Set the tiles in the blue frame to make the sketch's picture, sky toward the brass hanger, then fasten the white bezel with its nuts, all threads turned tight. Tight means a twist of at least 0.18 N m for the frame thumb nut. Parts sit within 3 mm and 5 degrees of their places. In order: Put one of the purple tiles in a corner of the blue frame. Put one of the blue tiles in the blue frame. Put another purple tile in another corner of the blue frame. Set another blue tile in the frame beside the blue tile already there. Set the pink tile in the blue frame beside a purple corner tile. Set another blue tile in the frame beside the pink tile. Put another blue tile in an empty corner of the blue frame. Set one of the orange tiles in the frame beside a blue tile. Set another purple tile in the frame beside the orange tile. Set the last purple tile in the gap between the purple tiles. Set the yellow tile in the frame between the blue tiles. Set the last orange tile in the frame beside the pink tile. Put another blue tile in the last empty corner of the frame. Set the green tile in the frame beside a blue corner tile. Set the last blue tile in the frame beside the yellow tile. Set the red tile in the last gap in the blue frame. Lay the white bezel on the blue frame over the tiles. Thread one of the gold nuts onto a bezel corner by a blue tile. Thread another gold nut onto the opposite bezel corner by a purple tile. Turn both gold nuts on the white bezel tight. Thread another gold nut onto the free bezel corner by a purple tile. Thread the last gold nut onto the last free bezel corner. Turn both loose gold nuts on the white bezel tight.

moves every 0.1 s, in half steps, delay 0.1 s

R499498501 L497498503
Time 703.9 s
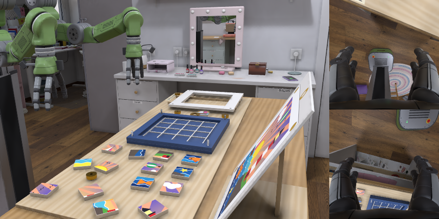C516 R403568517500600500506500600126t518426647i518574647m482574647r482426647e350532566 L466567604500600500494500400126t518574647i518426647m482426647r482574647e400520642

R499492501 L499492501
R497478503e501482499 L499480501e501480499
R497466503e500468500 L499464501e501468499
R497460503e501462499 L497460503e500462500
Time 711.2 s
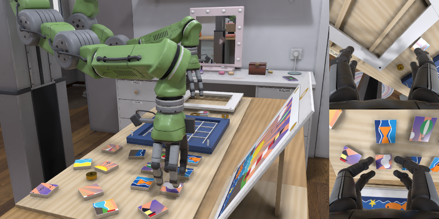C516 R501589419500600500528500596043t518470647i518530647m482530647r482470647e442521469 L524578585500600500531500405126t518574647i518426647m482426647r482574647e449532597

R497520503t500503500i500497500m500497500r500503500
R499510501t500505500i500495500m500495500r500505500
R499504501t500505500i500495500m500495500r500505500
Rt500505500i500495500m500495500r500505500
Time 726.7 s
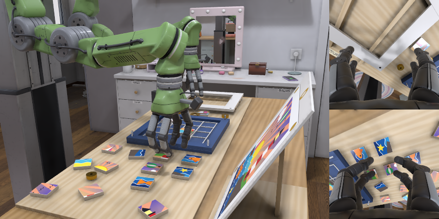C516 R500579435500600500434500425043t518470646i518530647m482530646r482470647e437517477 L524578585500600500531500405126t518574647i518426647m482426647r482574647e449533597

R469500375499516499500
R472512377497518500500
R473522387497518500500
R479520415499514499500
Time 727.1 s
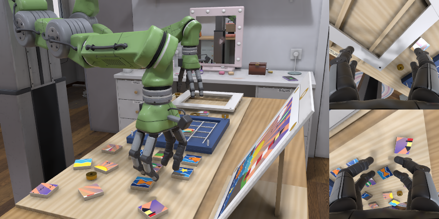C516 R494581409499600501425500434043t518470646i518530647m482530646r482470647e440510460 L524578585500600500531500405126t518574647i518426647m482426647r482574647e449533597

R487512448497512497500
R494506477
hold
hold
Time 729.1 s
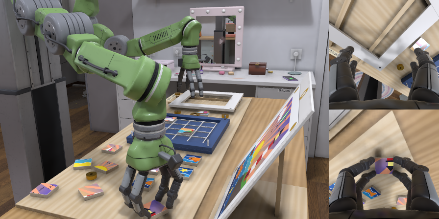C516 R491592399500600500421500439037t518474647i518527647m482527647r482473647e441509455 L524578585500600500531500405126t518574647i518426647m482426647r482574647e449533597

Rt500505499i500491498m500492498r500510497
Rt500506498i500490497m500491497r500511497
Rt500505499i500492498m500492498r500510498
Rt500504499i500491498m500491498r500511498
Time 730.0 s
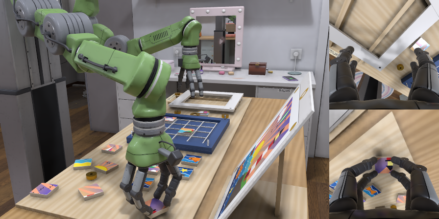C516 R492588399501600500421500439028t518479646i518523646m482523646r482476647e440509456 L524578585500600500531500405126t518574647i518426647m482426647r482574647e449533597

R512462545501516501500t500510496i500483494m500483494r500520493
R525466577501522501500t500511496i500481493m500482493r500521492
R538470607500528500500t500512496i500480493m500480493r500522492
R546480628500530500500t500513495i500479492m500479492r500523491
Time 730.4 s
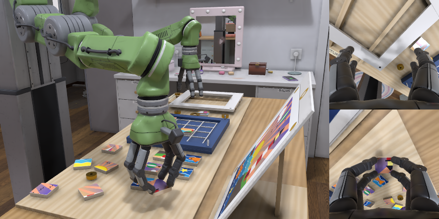C516 R495580410501600500414500449028t518479646i518523646m482523646r482476647e439514466 L523578585500600500531500405126t518574647i518426647m482426647r482574647e449533597

R546492637501530501500i500478492r500524491
R547498638501532501500
R548500637501532501500
R548500637501530501500
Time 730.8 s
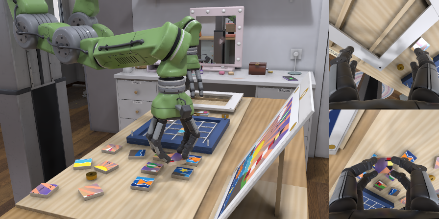C516 R506579438500600499405500470028t518479646i518523646m482523646r482476647e440520481 L524578585500600500531500405126t518574647i518426647m482426647r482574647e449533597

R548500637503530500500
R547500638501530499500
R546498637501530499500
R547500635503530500500
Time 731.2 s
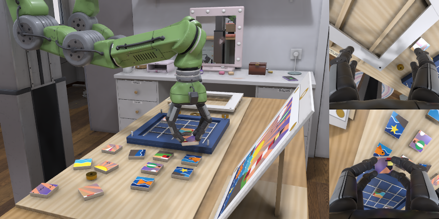C516 R516579467500600499400500492028t518479646i518523646m482523646r482476647e443523494 L524578585500600500531500405126t518574647i518426647m482426647r482574647e449533597

R548498634503530500500i500479492r500523491
R546498634501530499500
R546500634501532499500
R546512628501532499500
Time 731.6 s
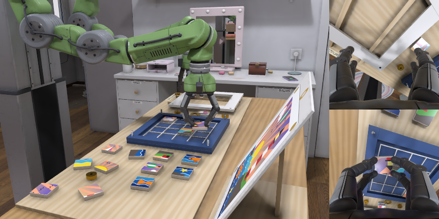C516 R526579495500600499401500514028t518479646i518523646m482523646r482476647e451521505 L524578585500600500531500405126t518574647i518426647m482426647r482574647e449533597

R540522617501530499500
R528522589501524499500
R518516556501520499500
R507508524
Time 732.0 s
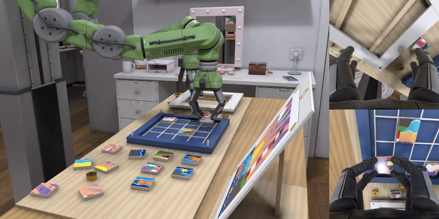C516 R534583518499600499406499533028t518479646i518523646m482523646r482476647e458519513 L524578585500600500531500405126t518574647i518426647m482426647r482574647e449533597

R500500506
hold
hold
hold
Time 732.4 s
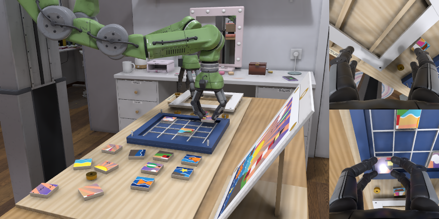C516 R535584520500600500407500536028t518479646i518523646m482523646r482476647e458519514 L524578585500600500531500405126t518574647i518426647m482426647r482574647e449533597

hold
R499498496
R497498494
hold
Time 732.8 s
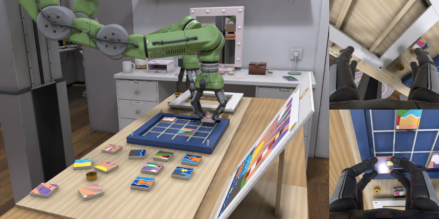C516 R535584519500600500407500536028t518479646i518523646m482523646r482476647e458519514 L524578585500600500531500405126t518574647i518426647m482426647r482574647e449533597

hold
hold
R494502500
R493506499500502500500
R493512499
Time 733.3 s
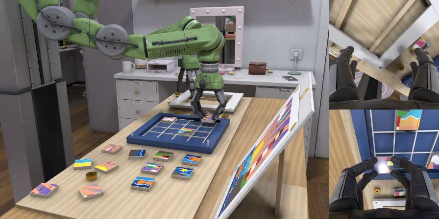C516 R535585519500600500407500536028t518479646i518523646m482523646r482476647e457519514 L524578585500600500531500405126t518574647i518426647m482426647r482574647e449533597

R496514499
R496514499
R497512500t500512496m500480493
R497508500t500508497i500485495m500485495r500517494
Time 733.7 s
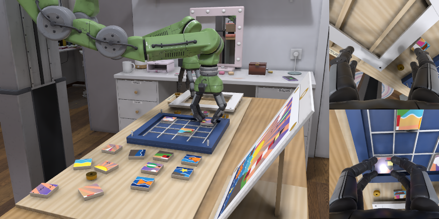C516 R534588519500600500407500537028t518479646i518523646m482523646r482476647e457520514 L524578585500600500531500405126t518574647i518426647m482426647r482574647e449533597

Rt500500499i500496499m500496499r500506498
Rt500495501i500504501m500504501r500497500
R497496497t500494501i500505501m500505501r500496500
R497486497t500494501i500506500m500506500
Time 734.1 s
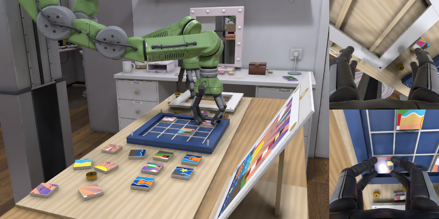C516 R534588519500600500407500537031t518476646i518523646m482523646r482476646e457520513 L524578585500600500531500405126t518574647i518426647m482426647r482574647e449533597

R497474497500502500500i500504500m500504500
R493468485500514500500t500497500i500504500m500504500r500497500
R484468462500528500500m500502500
R475468431500544500500
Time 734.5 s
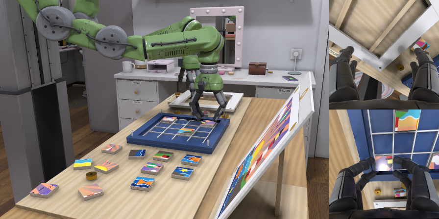C516 R534583517500600500410500543041t518471647i518529647m482529647r482472646e456520512 L524578585500600500531500405126t518574647i518426647m482426647r482574647e449533597

R466472406500554500500
R462484387500558500500
R460494380500558500500
R459498379500560503500
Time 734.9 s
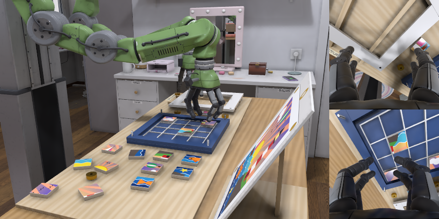C516 R527579497501600500433500574043t518470647i518530647m482530647r482470646e449524502 L524578585500600499531500405126t518574647i518426647m482426647r482574647e449533597

R459500379500560503500
R459500379499558501500
R459500379499558501500
R460498380500558500500
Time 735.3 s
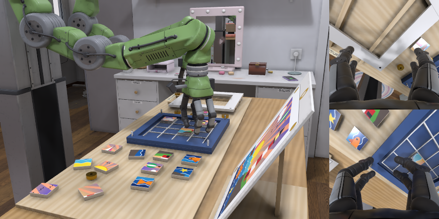C516 R519579471500600500471500596043t518470647i518530647m482530647r482470646e445526492 L524578585500600500531500405126t518574647i518426647m482426647r482574647e449533597

R460502380499558499500
R462514385497558500500
R465522396499558501500
R472520423500548500500
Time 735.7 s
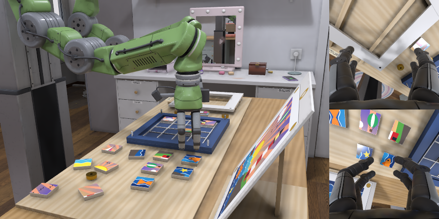C516 R511581446500600500513500599043t518470647i518530647m482530647r482470646e443526481 L524578585500600500531500405126t518574647i518426647m482426647r482574647e449533597

R481514451499538499500
R491506477497522500500
hold
hold
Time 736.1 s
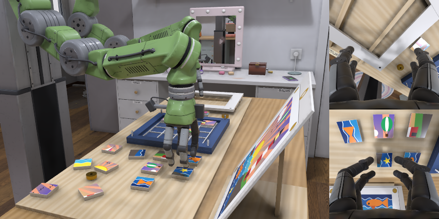C516 R508584437500600500536500593043t518470647i518530647m482530646r482470646e443526478 L524578585500600500531500405126t518574647i518426647m482426647r482574647e449533597

hold
hold
hold
hold
R497498503
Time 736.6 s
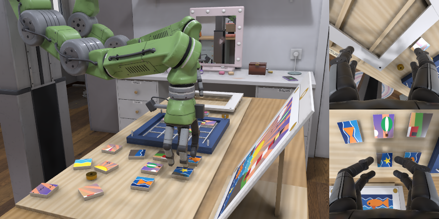C516 R508584437500600500536500593043t518470647i518530647m482530646r482470646e443526478 L524578585500600500531500405126t518574647i518426647m482426647r482574647e449533597

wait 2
R499498501
hold
R499510501
R497530503
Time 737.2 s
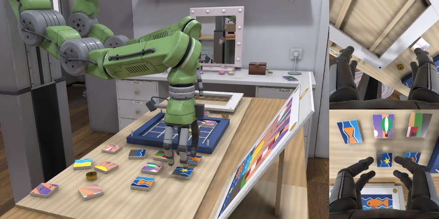C516 R508584437500600500536500593043t518470647i518530647m482530647r482470646e443526478 L524578585500600500531500405126t518574647i518426647m482426647r482574647e449533597

R496540501
R496532501
R497518500t500505500i500495500m500495500r500505500
R499508501
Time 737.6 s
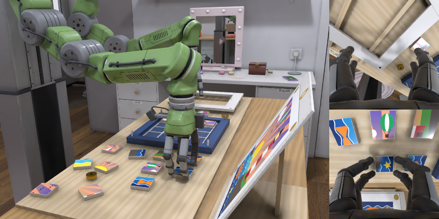C516 R508591437500600500536500593043t518470647i518530647m482530647r482470646e443528478 L524578585500600500531500405126t518574647i518426647m482426647r482574647e449533597

Rt500505500i500495500m500495500
Rt500499500i500500499m500501500r500501500
Rt500506499i500491498m500491498r500509498
hold
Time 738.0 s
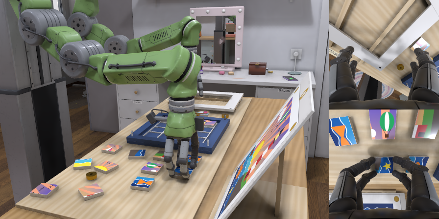C516 R508592437500600500536500593036t518474647i518526646m482526646r482474646e443528478 L524578585500600500531500405126t518574647i518426647m482426647r482574647e449533597

Rt500507498
Rt500505498i500492498m500492498r500509498
R496498501t500504498i500491497m500491497r500510497
R496492501t500505499i500489497m500489497r500512497
R497480500t500506498i500488496m500488496r500513496
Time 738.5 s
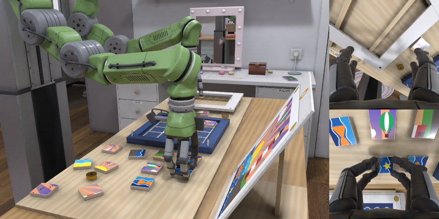C516 R508591437500600500536500593028t518479645i518523646m482523646r482476646e442528478 L524578585500600500531500405126t518574647i518426647m482426647r482574647e449533597

R500464500t500507498i500487496m500487496r500514496
R499456507500486500500t500509497i500486495m500486495r500516494
R499460516500462500500i500484495m500484495r500517494
R499466530500434500500t500510496i500483494m500483494r500519493
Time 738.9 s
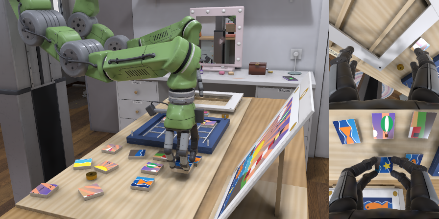C516 R508584438500600500529500596028t518479646i518523646m482523646r482476646e442527479 L524578585500600500531500405126t518574647i518426647m482426647r482574647e449533597

R499468547501412501500t500511496i500482494m500482494r500520493
R499474558501400501500t500512496i500480493m500480493r500521492
R501486565500396500500t500513495i500479492m500479492r500523491
R501496568500396500500t500514495i500478492m500478492r500524491
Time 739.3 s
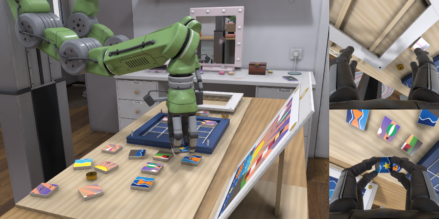C516 R508579448500600500466500594028t518479646i518523646m482523646r482476646e440527485 L524578585500600500531500405126t518574647i518426647m482426647r482574647e449533597

R501498568500396500500t500515494i500477491m500476491r500525490
R499498566501396501500
R499500566501396501500
R499500566500396500500
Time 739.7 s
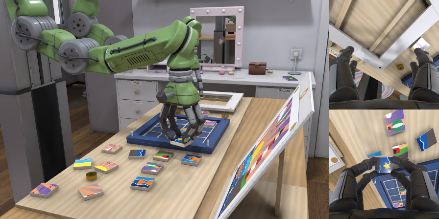C516 R509579462500600500410500544028t518479646i518523646m482523646r482476646e438527491 L524578585500600500531500405126t518574647i518426647m482426647r482574647e449533597

R499498566500396500500m500477491
R501504568500396500500
R501514568500396500500t500514495r500524491
R499520564500396500500
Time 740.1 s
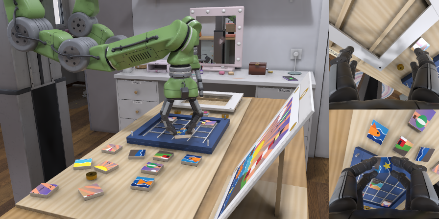C516 R509580476500600500405500469028t518479646i518523646m482523646r482476646e435527498 L524578585500600500531500405126t518574647i518426647m482426647r482574647e449533597

R499518561500396500500
R499514550500406500500
R499508535500422500500
R499504521501448501500
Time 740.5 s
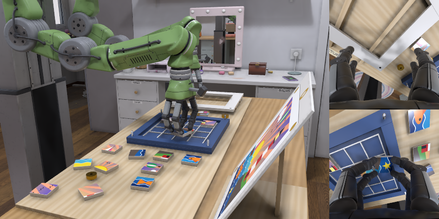C516 R510583488500600499448499414028t518479646i518523646m482523646r482476646e434527502 L524578585500600500531500405126t518574647i518426647m482426647r482574647e449533597

R497502509503476500500
R499500501501494499500
hold
hold
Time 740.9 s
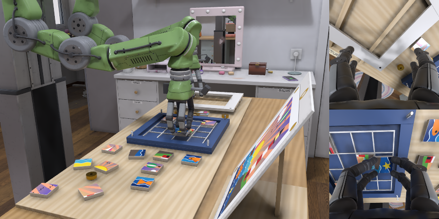C516 R510584490500600500464500407028t518479646i518523646m482523646r482476646e434527502 L524578585500600500531500405126t518574647i518426647m482426647r482574647e449533597

R497502500
R499506499
R499512499
R499514499
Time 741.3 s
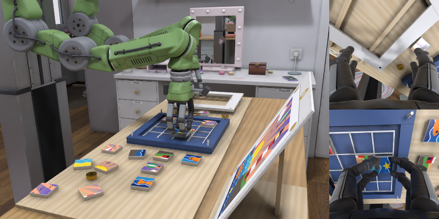C516 R510586490500600500463500407028t518479646i518523646m482523646r482476646e434527502 L524578585500600500531500405126t518574647i518426647m482426647r482574647e449533597

R497514500
R497512500i500478492m500478492 L499498496500498500500t500497500i500503500m500503500r500497500
R497508500t500509497i500484495m500484495r500518494 L500498480500488500500t500492500i500509500m500509500r500491500
Rt500501499i500496498m500496498r500506498 L501500459500474500500t500488500i500512500m500512500r500488500
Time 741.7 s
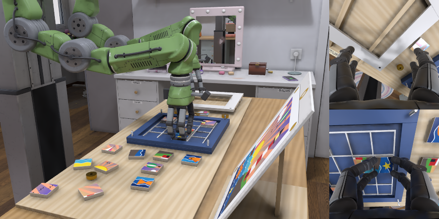C516 R510588490500600500463500407028t518479646i518523646m482523646r482476646e434528502 L524578583500600500535500406125t518571647i518430647m482430647r482570647e450533597

Rt500495501i500504500m500504500r500498500 L505500424500462500500t500489500i500511500m500511500r500489500
R499498499t500493501i500505500m500505500r500496500 L508500391500454500500t500492500i500511500m500511500r500489500
R499486499i500506501m500506501 L510500370500450500500t500494500i500511500m500511500r500489500
R496474499500502500500r500496501 L511500363499448499500t500495500i500511500m500511500r500489500
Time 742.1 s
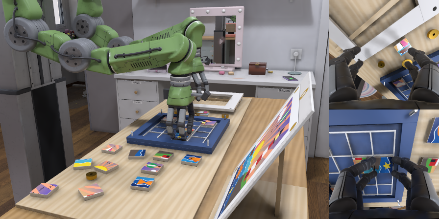C516 R510587489500600500463500407037t518473646i518527646m482527646r482473646e434528502 L526578563499600500562501422098t518558647i518444647m482444647r482556647e456534590

R483468489500516500500t500496500i500504500m500503500r500496500 L511500360499448499500t500495500i500511500m500511500r500489500
R469468475500534500500t500498500i500502500m500502500 L511500360499448499500t500493500i500511500m500511500r500489500
R443470453500554500500 L510498364499448499500t500492500i500511500m500511500r500489500
R420472433500566500500 L508498377499450499500t500491500i500512500m500512500r500488500
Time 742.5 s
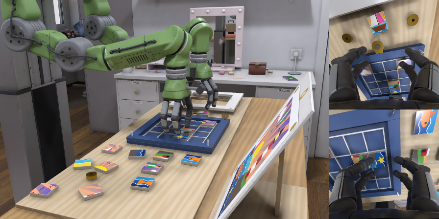C516 R504581484501600500443500418043t518470647i518530646m482529646r482470646e428528501 L529579534499600501587501451077t518550647i518457647m482457647r482543647e466532575

R406484419501570501500 L504498407499456499500t500491500i500512500m500512500r500488500
R401494415501572501500 L502498441497466497500t500491500i500506500m500506500r500494500
R398500415500572503500 L501498473497482497500t500492500i500505500m500505500r500495500
R398500415500572503500 Lt500489500i500504500m500504500r500496500
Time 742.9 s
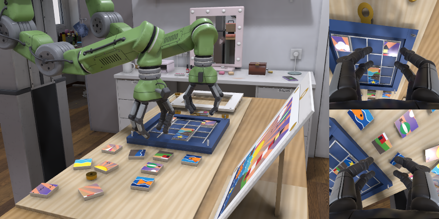C516 R484579466501600501410502457043t518470647i518530646m482530647r482470646e414531499 L530579519500600501596501473057t518539647i518467647m482467647r482533647e471529567

R398500415500572503500 L500498503t500497499i500506499m500506499r500494499
R401500415500572503500 Lt500490498i500518496m500518496r500482496
R404500418499572504500 Lt500496500i500501500m500501500r500499500
R411500425499570504500 Lt500492499i500507498m500507498r500493498
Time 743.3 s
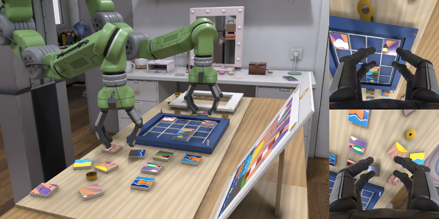C516 R464579448501600501400501507043t518470647i518530646m482530647r482470646e406533498 L530579519500600500596500473035t518530646i518479645m482479645r482521645e471529567

R433500443499560501500 Lt500500501i500491502m500491502r500509502
R456500462499548501500 Li500494501m500494501r500506501
R477500483499528501500
hold
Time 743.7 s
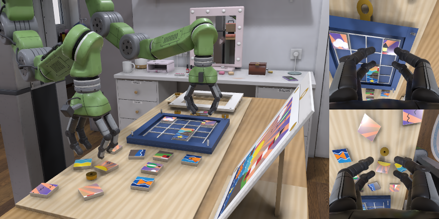C516 R453579439501600500409501541043t518470647i518530646m482530647r482470646e404534496 L530579519500600500596500473042t518529647i518471647m482471647r482529647e471529567

hold
hold
L499498501500498500500
B500501500
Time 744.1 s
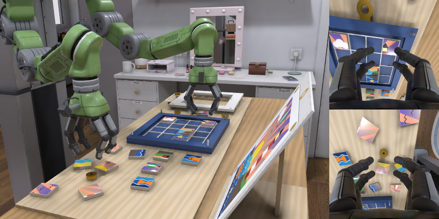C516 R453579439500600500409500541043t518470647i518530646m482530647r482470646e404534496 L530579519500600500597500474043t518529647i518471647m482471647r482529647e471529567

B498508500
B494522500
B490537501
B486548501
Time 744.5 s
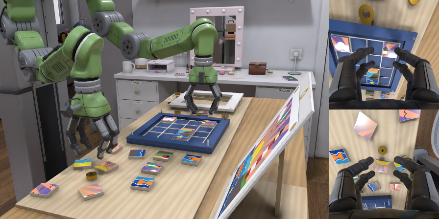C516 R454580446500600501409500541043t518470647i518530646m482530647r482470646e405534505 L531579525500600501597500474043t518529647i518471647m482471647r482530647e472529576

B484554501
B485554501
B487548501
B489538501
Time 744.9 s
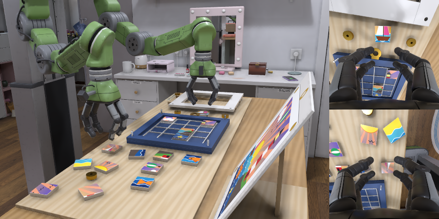C516 R457578473500600499409501541043t518470647i518530646m482530647r482470646e407534528 L533579553500600499597500475043t518529647i518470647m482471647r482530647e474529599

B493524500
hold
hold
hold
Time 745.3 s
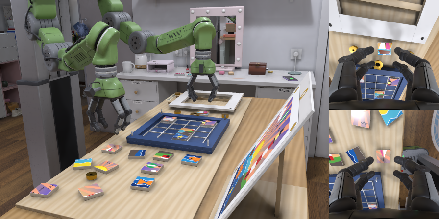C516 R458579477500600500409500541043t518470647i518530646m482530647r482470646e408534534 L534579557500600500597500474043t518529647i518470647m482471647r482530647e475529605

hold
hold
R499494510
hold
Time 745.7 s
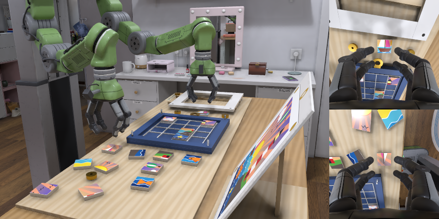C516 R458579477500600500409500541043t518470647i518530646m482530647r482470646e408534534 L534579557500600500597500475043t518529647i518470647m482471647r482530647e474529605

hold
hold
hold
R500526500
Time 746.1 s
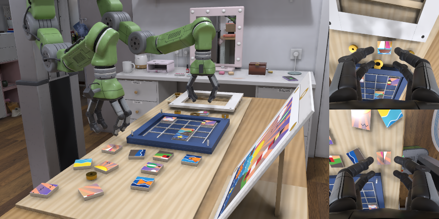C516 R458579477500600500409500541043t518470647i518530646m482530647r482470646e408534534 L534579557500600500597500475043t518529647i518470647m482471647r482530647e474529605

R501548501
R500550503
R500538503
R499530501
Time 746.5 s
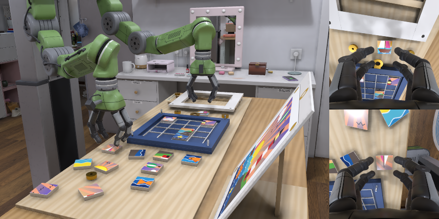C516 R458589477500600500409500541043t518470647i518530646m482530647r482470646e408538534 L534579557500600500597500475043t518529647i518470647m482471647r482530647e474529605

R499522501t500503500i500498500m500497500r500502500
R499512501500500500500t500505500i500495500m500495500r500504500
R497504503
Rt500502500i500501500m500501500r500504500
